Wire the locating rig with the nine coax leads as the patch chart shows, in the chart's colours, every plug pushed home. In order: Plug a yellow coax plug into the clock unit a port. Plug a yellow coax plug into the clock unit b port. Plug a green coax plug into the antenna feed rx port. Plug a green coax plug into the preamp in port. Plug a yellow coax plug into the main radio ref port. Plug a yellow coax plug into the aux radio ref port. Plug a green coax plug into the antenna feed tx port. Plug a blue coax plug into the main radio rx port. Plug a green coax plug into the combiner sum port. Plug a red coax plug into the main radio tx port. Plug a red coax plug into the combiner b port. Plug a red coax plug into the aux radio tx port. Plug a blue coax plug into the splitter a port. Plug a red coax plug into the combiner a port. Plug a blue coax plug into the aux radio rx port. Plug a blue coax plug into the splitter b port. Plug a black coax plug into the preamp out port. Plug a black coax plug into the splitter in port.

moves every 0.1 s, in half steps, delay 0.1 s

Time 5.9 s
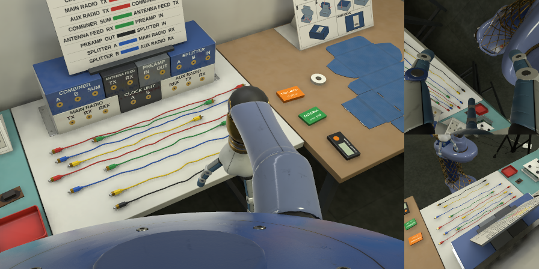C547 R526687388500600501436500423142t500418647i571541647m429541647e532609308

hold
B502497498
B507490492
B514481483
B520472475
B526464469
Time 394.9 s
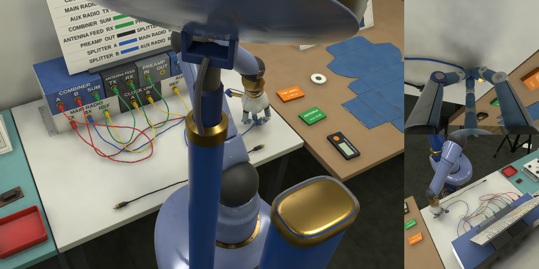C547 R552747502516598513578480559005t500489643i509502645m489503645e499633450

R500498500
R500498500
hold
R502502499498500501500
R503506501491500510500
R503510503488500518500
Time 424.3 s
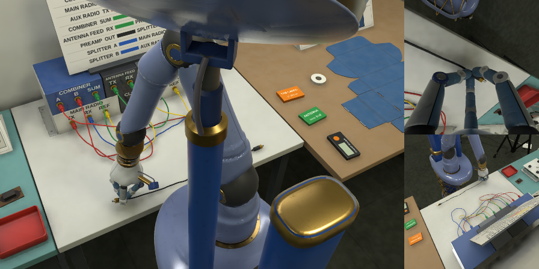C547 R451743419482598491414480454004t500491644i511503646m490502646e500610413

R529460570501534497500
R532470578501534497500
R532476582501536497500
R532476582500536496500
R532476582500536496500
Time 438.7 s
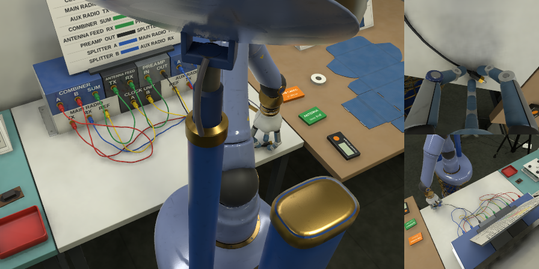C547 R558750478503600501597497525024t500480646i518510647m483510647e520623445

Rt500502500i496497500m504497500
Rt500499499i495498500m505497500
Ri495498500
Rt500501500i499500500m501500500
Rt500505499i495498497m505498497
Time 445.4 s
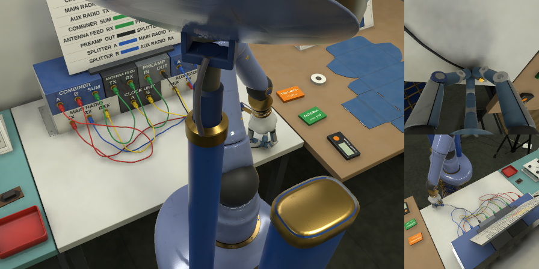C547 R558749478519598505595480524005t500490643i510503645m489503645e510623443

R500496500t500504498i486495492m514495492
R500492500t500505497i485494491m515494491
R500488500
R500490500
R500494500
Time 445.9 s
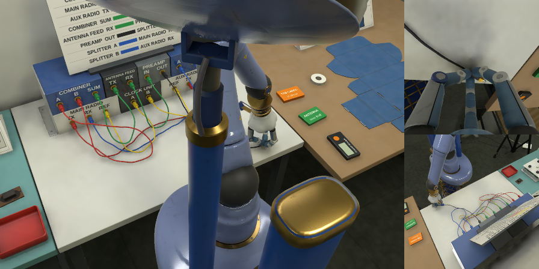C547 R557747478520598505595479524005t500490643i510503645m490503645e509622441

hold
R500500500
hold
hold
R499484503500498500500
R496468506500492500500
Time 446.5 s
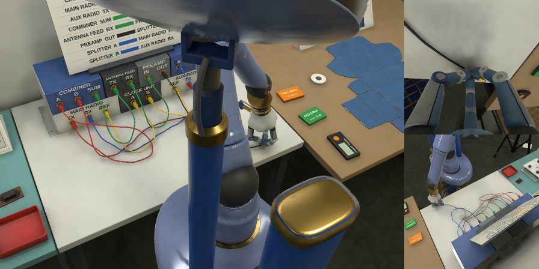C547 R557746479520598505595479525005t500490644i510503645m490502645e509621440

R488458513498480501500
R482458524499470503500
R475466535499464503500
R470476544499462503500
R467480547499464503500
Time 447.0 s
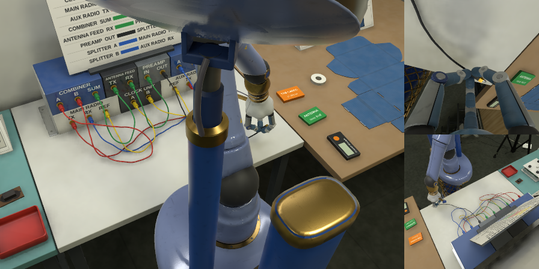C547 R553736485517598509586481547005t500490644i510502645m490502645e509617434

R467480547499464503500
R467480547499464503500
R467482547499464503500
R467482547499462503500
R467480547499462503500
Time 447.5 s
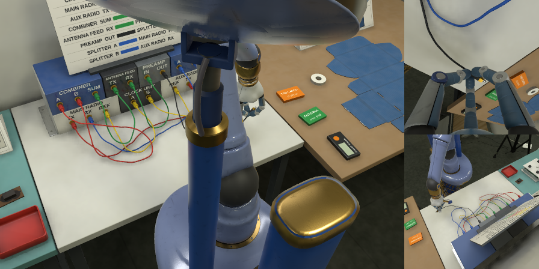C547 R543731498512599512566483573005t500490644i510502645m490502645e510617434

R469480546497464503500
R467480547497464503500
R467482547499464503500
R467482547499462503500
R469480548498462501500
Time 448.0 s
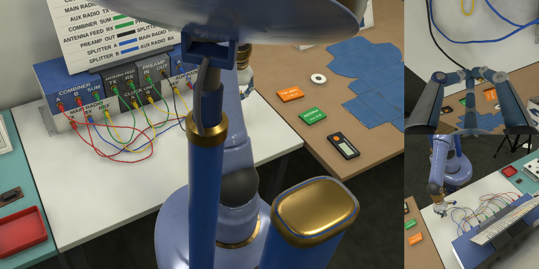C547 R534726510506599513537486592005t500490644i510502645m490502645e511619437

R469480548498464501500
R468480549499464503500
R468482549499464503500
R469482548498462501500
R469482546498462501500
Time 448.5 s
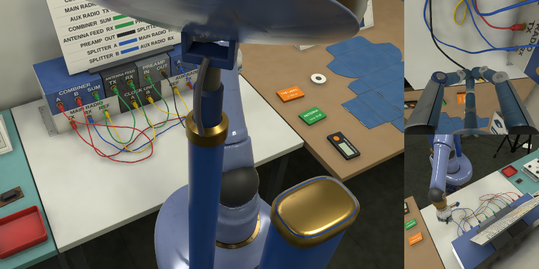C547 R525721523501599512503488599005t500490644i510502645m490502645e512623443

R469480548498464501500
R470482550498464501500
R468492551498464501500
R471502548498464501500
R477512539500468500500
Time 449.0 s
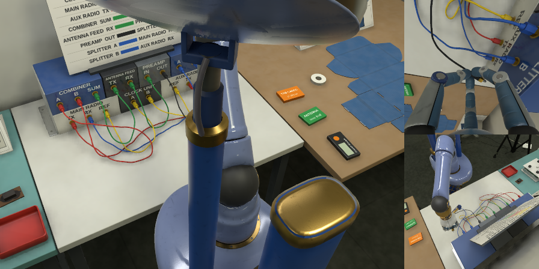C547 R516717537497600509469491595005t500490644i510502645m490502645e513631452

R481520529500474500500
R488522520500480500500
R493518516500486500500
R497510508500492500500
hold
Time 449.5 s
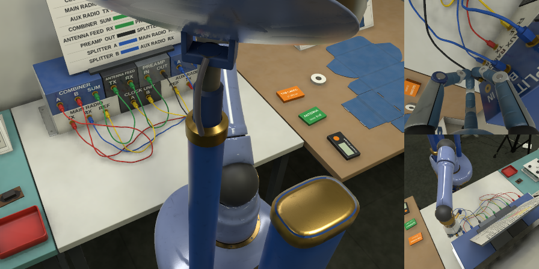C547 R513721543496600507450492586005t500490644i510502645m490502645e513640460

hold
hold
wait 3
R509498512
R516498524
R511500524497500499500
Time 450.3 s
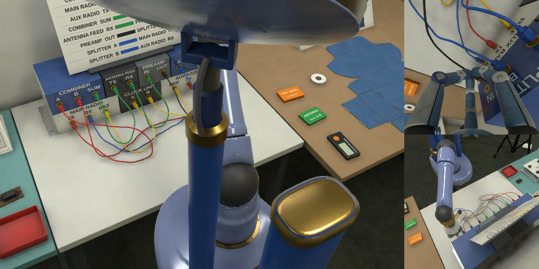C547 R513721544496600507450492586005t500490644i510502645m490502645e514641461

R502500516
R497500510
R497500508
R496496506503500501500
R498494505
